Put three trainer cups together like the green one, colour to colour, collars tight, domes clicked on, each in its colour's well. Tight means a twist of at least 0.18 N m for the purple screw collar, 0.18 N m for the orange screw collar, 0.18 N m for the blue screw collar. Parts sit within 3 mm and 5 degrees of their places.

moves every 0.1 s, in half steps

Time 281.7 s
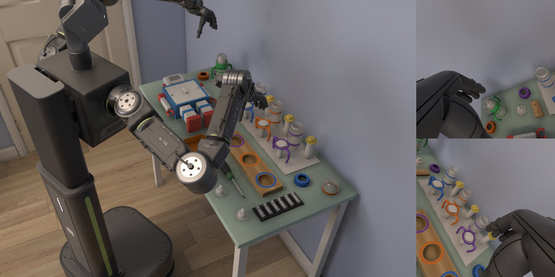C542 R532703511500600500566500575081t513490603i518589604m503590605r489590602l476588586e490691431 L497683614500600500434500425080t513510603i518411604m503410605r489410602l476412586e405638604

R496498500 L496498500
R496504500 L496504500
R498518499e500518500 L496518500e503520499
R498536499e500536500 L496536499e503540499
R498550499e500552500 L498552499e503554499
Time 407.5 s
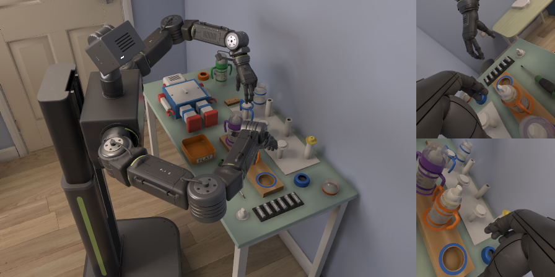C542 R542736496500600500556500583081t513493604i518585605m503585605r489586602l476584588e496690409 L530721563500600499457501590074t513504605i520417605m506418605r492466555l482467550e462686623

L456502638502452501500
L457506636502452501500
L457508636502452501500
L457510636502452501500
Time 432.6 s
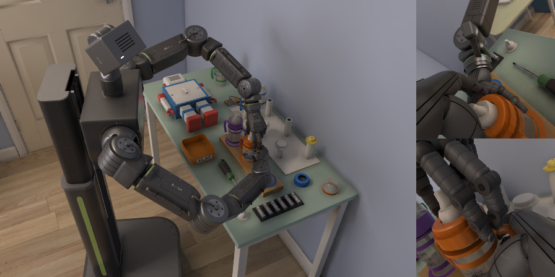C542 R540769533446542573581500559051t512508604i518571605m504571605r489571602l477567592e497736431 L540754533500600503463497593073t513504604i520418606m506418605r492466555l483468549e484688604

L497496497494396498500l500499501
L494496498496408499500e498396452
L494496500497416501500e500450472
Rm500492499r501494500 L496498499498412499500e506516500
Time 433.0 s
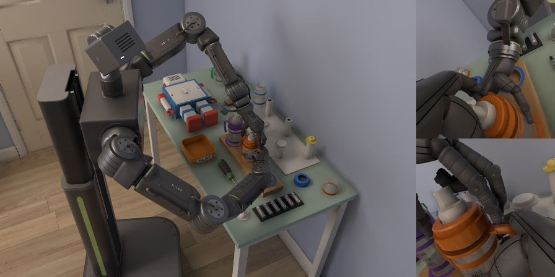C542 R540769533446542573580500559051t511508604i518571605m504571605r489571602l477567592e497736431 L539754533498600502422498562073t513504604i520418606m506418605r492466555l482467550e483672599

L500496500499394497500
L504494501498376495500t500495500i500503500m500505500
L504494500498364495500i500504500e541522445
L503496499500360496500t500495500m500505500e548506418
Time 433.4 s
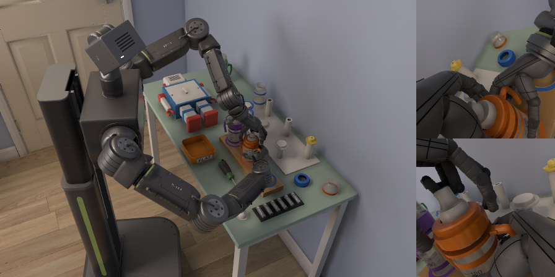C542 R540769533446542573581500559051t511508604i518571605m504571605r489571602l477567592e497736431 L540754533498600500400498499065t513499605i520421606m506422605r492466555l482467550e486677597

L499496497501360496500t500495500i500503500m500505500e546472383
L496498499503376497500t500495500i500503500m500505500e535452372
L498496499503414497500t500495500i500504500m500505500e520452396
Lt499500500m500505500
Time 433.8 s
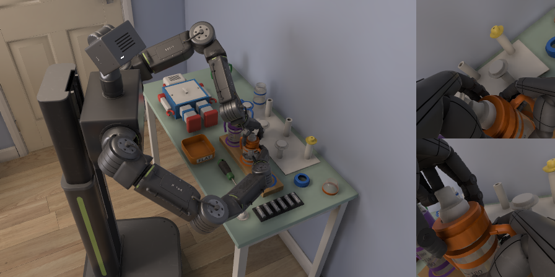C542 R540769533446542573580500559051t512508604i518571605m504571605r489571602l477567592e497736431 L540754533500600500420500441057t512496604i520425606m506427605r492466555l482467550e492672579

Lt500501500i500504500m499500500
Lm500499500
L497498501500498500500i500504500
L497498501500514500500
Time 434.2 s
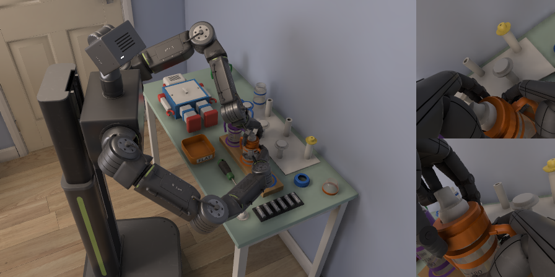C542 R540769533446542573580500559051t511508604i518571605m504571605r489571602l477567592e497736431 L540754533500600500422500437057t512497604i520428606m505426605r492466555l482467550e493670576

L498500499500556500500t501496500i500500499m500502500
L498500499499598502500t501491501i500502500m500504500r500500499l500500499e476518587
L497500501499624502500t500487500i500504500m500506499r500500497l500500498
L496500500500636500500i500505500e459542619
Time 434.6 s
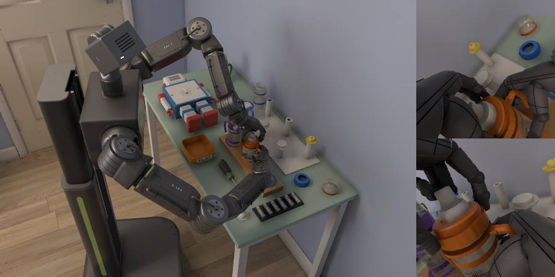C542 R540769533446542573581500559051t512508604i518571605m504571605r489571602l477567592e497736431 L540754533499600500401499484055t513495605i520428605m505428605r492466553l482467548e489671586

L496500500499638497500t499488499i500506500m500506499l501500498e458542606
L496500500498636499500r500500498l501500498e463546589
L497500501498624499500m500507499r500500498
L499498502497614497500i500507500r500500498l500500498e483532538
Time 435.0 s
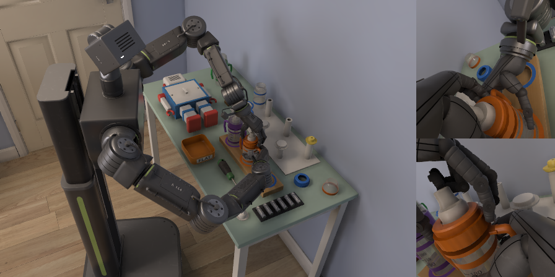C542 R540769533446542573581500559051t511508604i518571605m504571605r489570602l477567592e497736431 L539754533498600502416497555054t512494604i520428605m505427605r492467551l483467546e483677601

L502498501497608497500
L502498501496606499500r500500498l500500498
L500498500496610499500
L498498499496620500500
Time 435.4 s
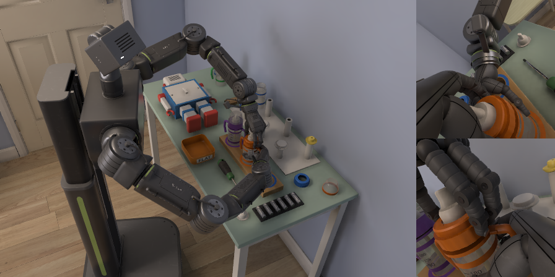C542 R540769533446542573581500559051t512508604i518571605m504571605r489570602l477567592e497736431 L540754533500600503462498592054t513495604i520428605m506428605r492467549l483467544e483687605

L496498499495630502500
L496498499495638502500r499499499l500499499e551562430
L494498498495630502500t499492500i499505500m500505500r500499499
L497498497495594502500t500498500i500501500m500501500r501500500l501500500e541514428
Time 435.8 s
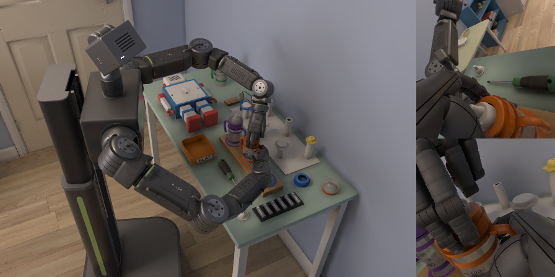C542 R540769533446542573581500559051t512508604i518571605m504571605r489570602l477567592e497736431 L540754533500600501533499594054t513495604i520428605m506427605r492466548l482466544e489698597

L497498497497554501500t500501500i500499500m500499500r500501501l500501501
Lt500501500i500498500m500499500
L496498499500510500500t500502500i500498500m500498500
Lt500502500i500497500m500497500
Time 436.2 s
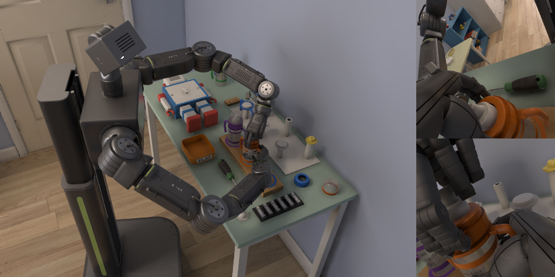C542 R540769533446542573581500559051t512508604i518571605m504571605r489570602l477567592e497736431 L539754533500600500548500588059t513497604i520426605m506426605r492467549l482467544e492698592

Lt499506500i500494500m500494500r500500501l500500501
Lt499506500i500493500m500493500r500500502
Lr500499504l500499503
L497498501500494500500l500500503
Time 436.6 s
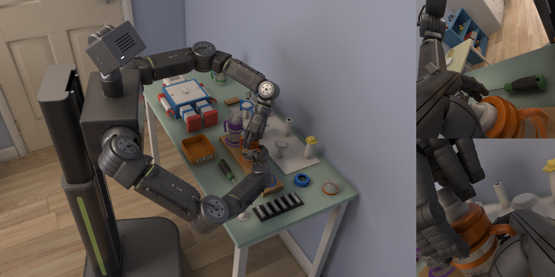C542 R540769533446542573581500559051t512508604i518571605m504571605r489570602l477567592e497736431 L539754533500600500548500588072t512503604i520418605m506419605r492467552l482467547e492698592

L497498501500460500500r500500502
L500498500500418500500r500500502
L499498502500386500500l500500501e454466574
L497498501500370500500r500500502l500500501
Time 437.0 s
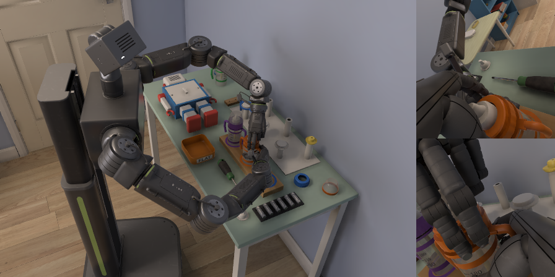C542 R540769533446542573581500559051t512508604i518571605m504571605r489570602l477567592e497736431 L540754533500600502505498600072t512503604i520418605m506418605r492466554l482467549e488696599

L498498499498372499500l501500501
L497496497497380497500l501500501e472406517
L497496497497390497500
L494496498496398499500l500500501e494416478
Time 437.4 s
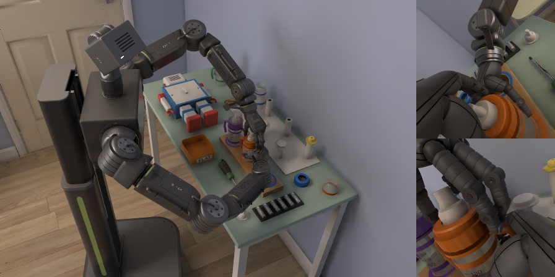C542 R540769533446542573580500559051t512508604i518571605m504571605r489570602l477567592e497736431 L540755533500600503441498581073t512503604i520418605m506418605r492467555l482467550e483682604

Rt502528495m499493499 L494496498496404500500e500474489
L496498499496398499500e506522500
L500496500497384497500
L504494500498370495500t500495500i500505500m500505500
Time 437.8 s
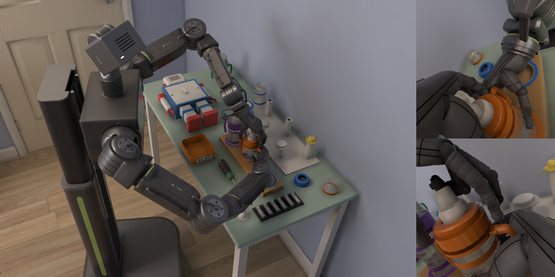C542 R540769533446542573581500559051t512508604i518571605m503571605r489570602l477567592e497736431 L539755533498600501406497535072t512503604i520418605m506418605r492467555l482467550e483680602

L504494500498362495500e545514436
L503496499500360496500t500495500i500505500m500505500e550478400
L500496500501360496500t500495500i500505500m500505500e548444368
L498496499503380497500t500495500i500505500m500505500e535430361
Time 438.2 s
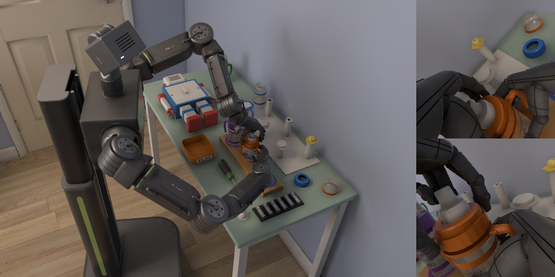C542 R540769533446542573580500559051t512508604i518571605m503571605r489570602l477567592e497736431 L540755533499600499409498459058t512497605i520426605m506425605r492467555l482467550e490678590

L497494501503418497500t500495500i500505500m500505500e520444396
Lt501500500i500505500m500505500
Lt501497500i499501500m500501500
Lt501490500i499504500m499504500r500499499l500500499
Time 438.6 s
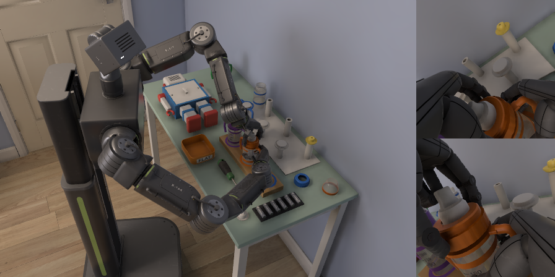C542 R540769533446542573580500559051t512508604i518571605m503571605r489570602l477567592e497736431 L540754533500600500422500437056t513496604i520428605m506427605r492467555l482467550e493671577

Lt500482499i499506500m499506499r500500497l500500498
L498498499500518500500t500482499i499508500m500508499l501500498
L500498500500558500500t500482498i499509499m500509498l501500498
Rt500528494 L500500500500596500500m500510498r500500498l501500498e476516583
